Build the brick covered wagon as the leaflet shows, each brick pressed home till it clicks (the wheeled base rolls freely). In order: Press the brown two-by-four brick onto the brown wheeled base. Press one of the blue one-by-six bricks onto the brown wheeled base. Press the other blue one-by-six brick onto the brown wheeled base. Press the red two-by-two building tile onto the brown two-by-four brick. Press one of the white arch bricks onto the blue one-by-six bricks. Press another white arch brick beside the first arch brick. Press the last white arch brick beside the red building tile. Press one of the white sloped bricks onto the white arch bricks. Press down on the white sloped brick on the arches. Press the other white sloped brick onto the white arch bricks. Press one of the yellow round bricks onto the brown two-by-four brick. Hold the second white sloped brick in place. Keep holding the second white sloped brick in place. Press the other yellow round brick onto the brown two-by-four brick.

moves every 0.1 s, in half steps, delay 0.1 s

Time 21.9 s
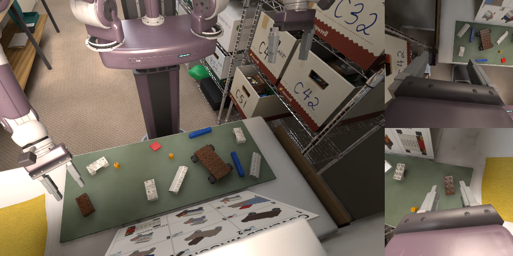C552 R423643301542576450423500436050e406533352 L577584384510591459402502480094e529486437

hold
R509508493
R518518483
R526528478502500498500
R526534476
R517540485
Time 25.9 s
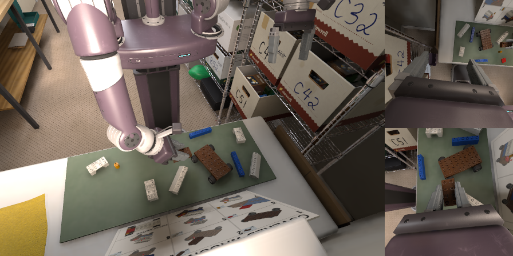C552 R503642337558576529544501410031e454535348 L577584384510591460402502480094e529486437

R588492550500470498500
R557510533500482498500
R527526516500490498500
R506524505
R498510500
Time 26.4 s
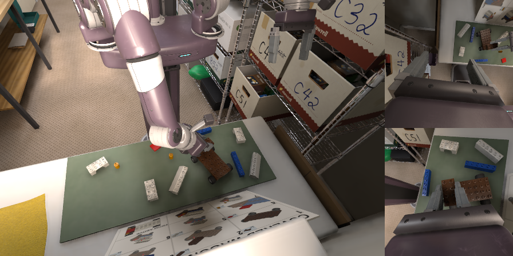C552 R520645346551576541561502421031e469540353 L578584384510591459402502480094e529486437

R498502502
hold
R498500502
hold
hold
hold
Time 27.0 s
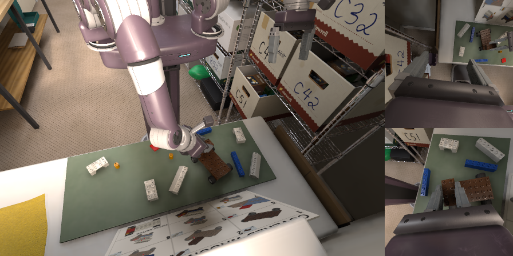C552 R520646346551576540561501420031e469542352 L578584384510591459402502480094e529486437

hold
hold
hold
R496498502
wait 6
R500506502
R502514502
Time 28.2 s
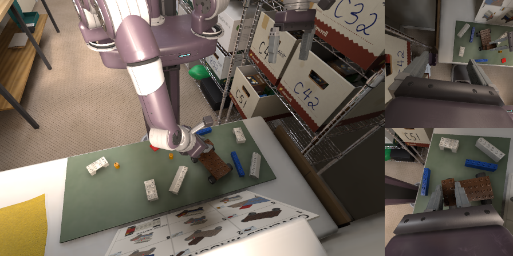C552 R519646346551576540561501420031e469542352 L578584384510591459402502480094e529486437

R500514502
R500508500
R498506502
R498506502
R498508502
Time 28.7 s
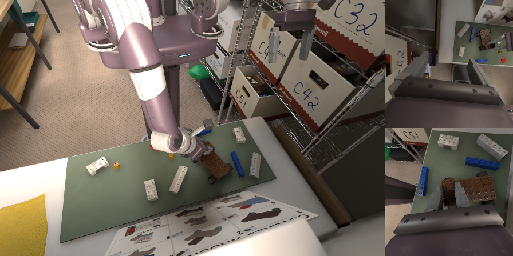C552 R520649346551576540561501421031e470545352 L578584384510591459402502480094e529486437

R498510502
R498516502500500500500
R498520502
R496522504
R496522504
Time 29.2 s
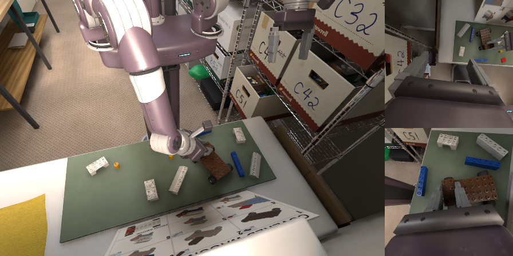C552 R520650346552575540561501421031e470547351 L577584384510591459402502480094e529486437

R496522504
R496520504
R496512504
R496504504
R498502502
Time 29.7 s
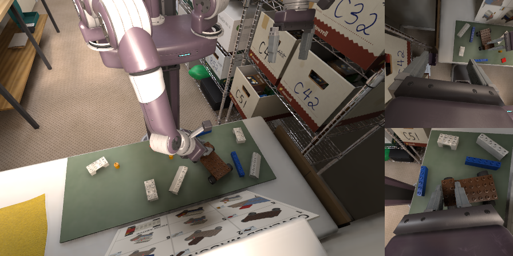C552 R520650346553575540561500420031e470546351 L578585384510591459402502480094e529486437

R498502502
hold
hold
R498498502500500500500
hold
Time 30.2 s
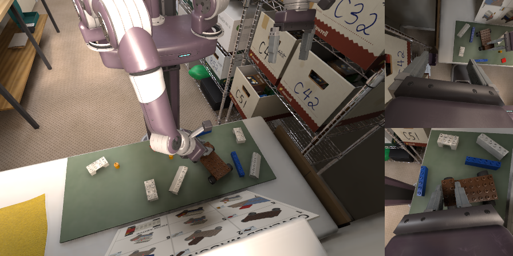C552 R520650346552575540561501420031e470546351 L578584384510591459402502480094e529486437

hold
hold
hold
R498498502500500500511
hold
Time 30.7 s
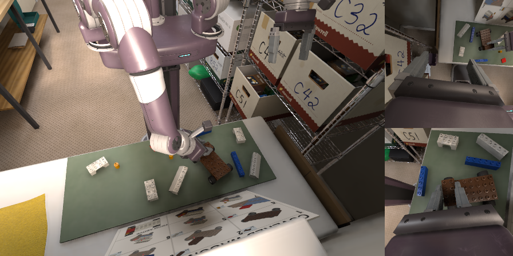C552 R520650346552575540561501420033e470546351 L578584384510591459402502480094e529486437

hold
hold
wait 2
R498480504500500502500
R497462510
R495458532500506500500
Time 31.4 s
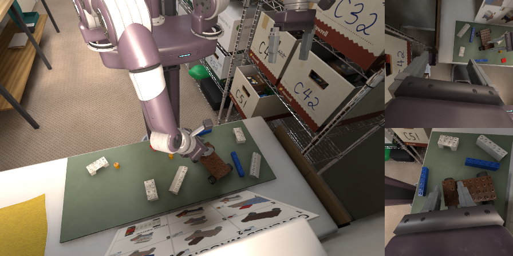C552 R520646346552576540561501420042e470542352 L578584384510591459402502480094e529486437

R491466555500512500500
R490490573500520500500
R491516582500524502492
R489530579500522502500
R488532567500516500500
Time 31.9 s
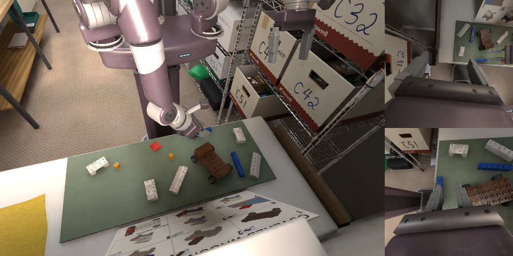C552 R517646365557577530546501411034e472534362 L578584384510591459402502480094e529486437

R491534539500510500500
R495532516500506500500
R498522504
R498508500
R498502502
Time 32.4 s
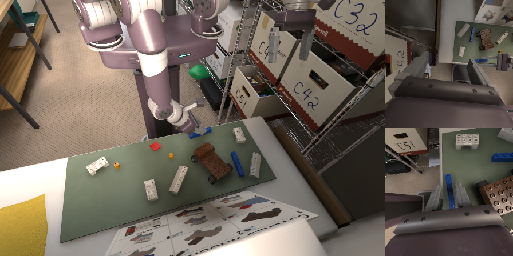C552 R516653370558577527541501409034e473540363 L578584384510591459402502480094e529486437

R498500502
hold
hold
hold
R502510502
R504520504
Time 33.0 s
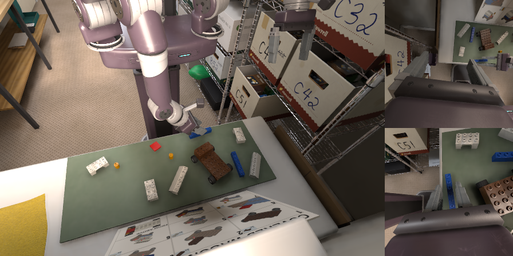C552 R516654370558577527541501409034e474541363 L578584384510591459402502480094e529486437

R504522504
R504518504
R502510502
hold
hold
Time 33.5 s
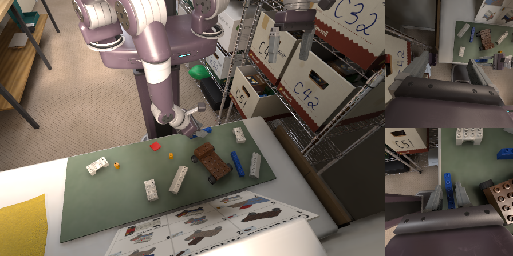C552 R518658371558577527541501409034e475545363 L578584384510591459402502480094e529486437

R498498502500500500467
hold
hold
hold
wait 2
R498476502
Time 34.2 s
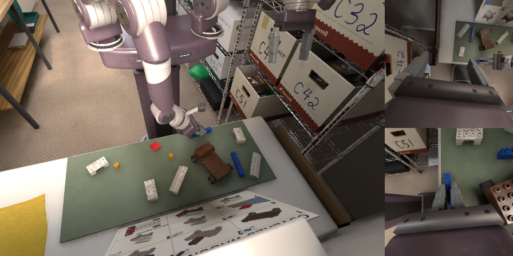C552 R518658371558577528541502409015e475545363 L578584384510591459402502480094e529486437

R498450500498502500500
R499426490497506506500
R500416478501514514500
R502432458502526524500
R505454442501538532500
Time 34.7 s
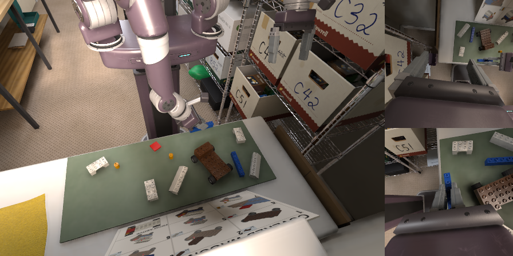C552 R518642367554581522533503406015e473527368 L578584384510591459402502480094e529486437

R505476438497544534500
R505492440491548531500
R505498444488552525500
R505498446484554517500
R507498446483554509500
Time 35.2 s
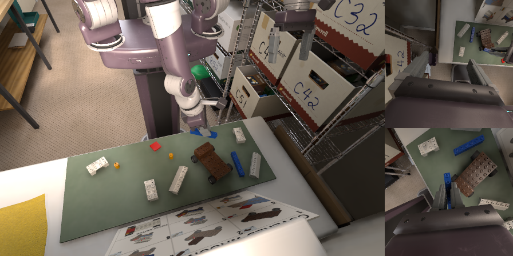C552 R520638352537593500495502400015e476520371 L578585384510591459402502480094e529486437

R507496448482554502500
R506496452484548495500
R506496460485540487500
R506496460486538481500
R508494453484540475500
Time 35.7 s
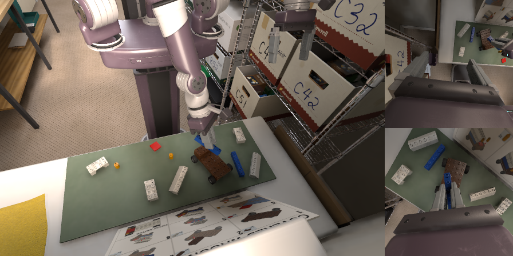C552 R522638339531591472452490413015e474526378 L578585384510591459402502480094e529486437

R511500445485542471500
R509516445489538469500e464592525 Le500500500
R506528456492530473500e479582510 Le502500500
R502536476495520484500e494560501
R501534492499510492500e502542500 Le498502502
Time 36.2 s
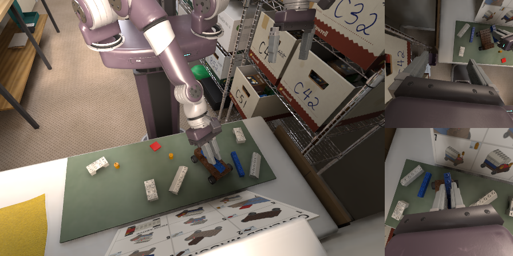C552 R525641326538578451424497435015e465547386 L578584384510591459402502480094e529486437

R500522500500504496500e502522498
R498508502
R496504504
hold
hold
